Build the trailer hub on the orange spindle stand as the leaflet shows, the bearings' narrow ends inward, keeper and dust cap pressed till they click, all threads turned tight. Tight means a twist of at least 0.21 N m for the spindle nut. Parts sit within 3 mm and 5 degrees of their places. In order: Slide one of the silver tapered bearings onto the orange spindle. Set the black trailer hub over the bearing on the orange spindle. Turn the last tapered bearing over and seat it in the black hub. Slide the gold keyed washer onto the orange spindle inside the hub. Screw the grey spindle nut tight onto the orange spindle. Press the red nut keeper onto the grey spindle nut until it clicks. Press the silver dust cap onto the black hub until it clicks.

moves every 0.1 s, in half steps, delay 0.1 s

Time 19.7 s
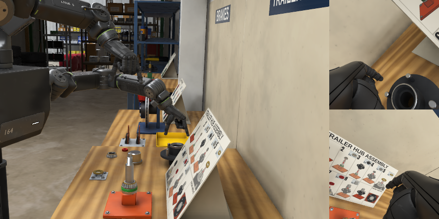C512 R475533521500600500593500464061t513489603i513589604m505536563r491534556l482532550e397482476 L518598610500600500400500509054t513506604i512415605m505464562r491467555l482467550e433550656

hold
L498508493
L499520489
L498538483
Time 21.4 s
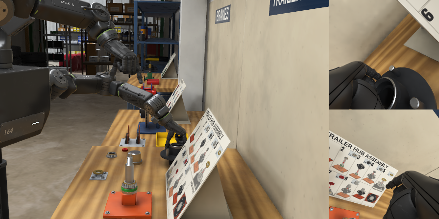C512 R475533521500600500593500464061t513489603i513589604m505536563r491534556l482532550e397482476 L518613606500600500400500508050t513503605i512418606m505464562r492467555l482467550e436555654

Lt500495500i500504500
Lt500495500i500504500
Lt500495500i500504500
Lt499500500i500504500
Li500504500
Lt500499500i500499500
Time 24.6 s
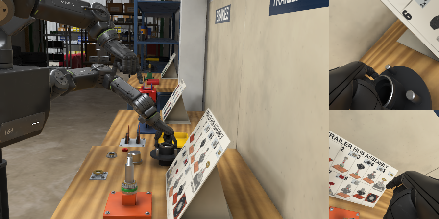C512 R475533521500600500593500464061t513489603i513589604m505536563r491534556l482532550e397482476 L506613606500600500400500508040t516492605i510418604m505462553r492465547l482465543e429546658

Lt500506500i500497500m500500502r500500501l500500501
Lt499513499i502493499m500501505r500501503l500501501
Lt497513499m500502506l500502504
Lt497509500i502498501m500501506r500501506l501503504
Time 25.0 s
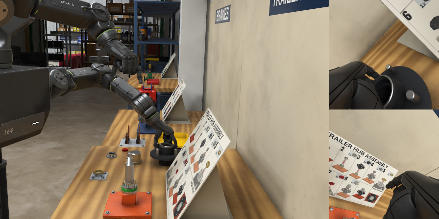C512 R475533521500600500593500464061t513489603i513589604m505536563r491534556l482532550e397483476 L506613606500600500400500508051t516501604i511412603m505463556r492465549l482465544e429546658

Li501502501m500500505l501501505
Lt499500500i501504502
Li501504501r500500502l500500502
L498490499l500500501
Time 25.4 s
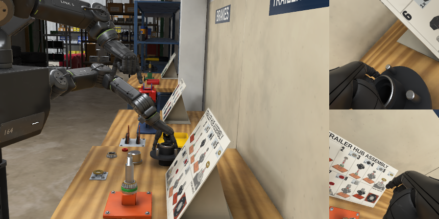C512 R475533521500600500593500464061t513489603i513589604m505536563r491534556l482532550e397483476 L506613606500600500400500508056t513506604i512413604m505464562r492466554l482467549e429546658

L496478499i500502501l500500501
L496458499
L496446499
L498446499
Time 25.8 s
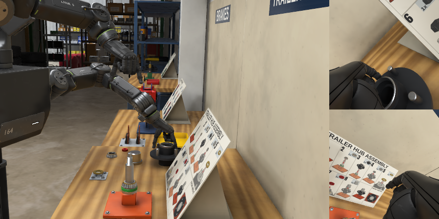C512 R475533521500600500593500464061t513489603i513589604m505536563r491534556l482532550e397483476 L506609606500600500400500508054t513506604i513415605m505464562r492466555l482467550e428545658

L499456498
L499470498
hold
hold
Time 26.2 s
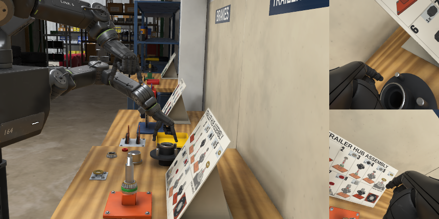C512 R475533521500600500593500464061t513489603i513589604m505536563r491534556l482532550e398483476 L506603606500600500400500508054t513506604i513416605m505464562r492466555l482467550e427543659

hold
hold
L496492501
L495482503
L495468505
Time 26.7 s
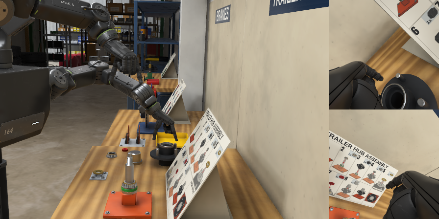C512 R475533521500600500593500464061t513489603i513589604m505536563r491534556l482532550e398483476 L506602606500600500400500508054t513506604i513416605m505464562r492466555l482467550e427543659

L492456508
L492456508
L492464506
L495478503
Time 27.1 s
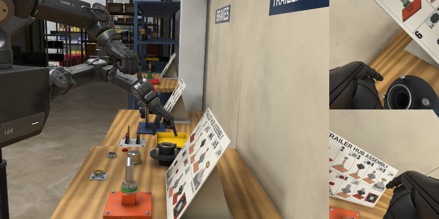C512 R475533521500600500593500464061t513489603i513589604m505536563r491534556l482532550e397483476 L505596608500600500400500508054t513506604i513416605m505464562r492466555l482467550e425540659

hold
hold
hold
B499501501
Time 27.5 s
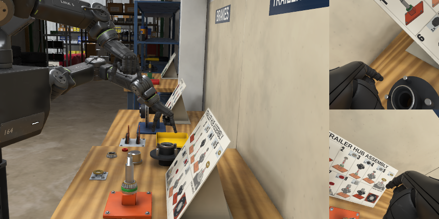C512 R475533521500600500593500464061t513489603i513589604m505536563r491534556l482532550e398483476 L505594608500600500400500508054t513506604i513416605m505464562r492466555l482467550e425539659

B495508507
B488520517
B483528523
L496500513 B483527523
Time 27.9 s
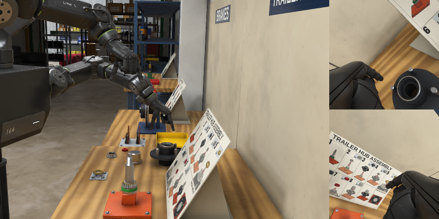C512 R474533533500600501595501468061t513489603i513589604m505536563r491534556l482532550e399482486 L500594621500600501400500504054t513506604i513416605m505464562r492466555l482467550e418539670

B490517515
L499496491502502501500 B494511509
B492516512
B487525520
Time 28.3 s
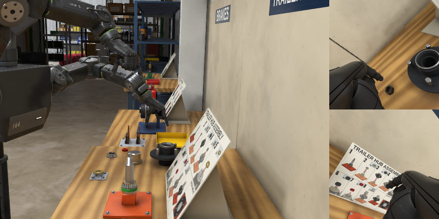C512 R474533545499600501596501472061t513489603i513589604m505536563r491534556l482532550e400483495 L496594635500600501400500501054t513506604i513416605m505464562r492466555l482467550e412540681

B485528523
B488523518
hold
L502496484
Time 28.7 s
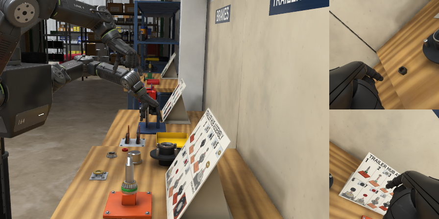C512 R471532567500600498597500477061t513489603i513589604m505536563r491534556l482532550e401482509 L489595657500600499400500496054t513506604i513416605m505464562r492466555l482467550e403539693

hold
hold
hold
hold
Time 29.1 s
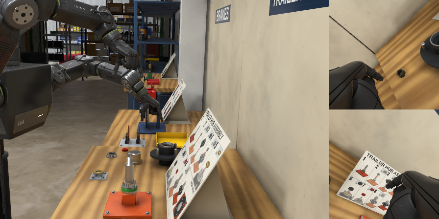C512 R472533560499600501597501476061t513489603i513589604m505536563r491534556l482532550e401483507 L490594651500600501400500496054t513506604i513416605m505464562r492466555l482467550e404540693

hold
hold
hold
hold
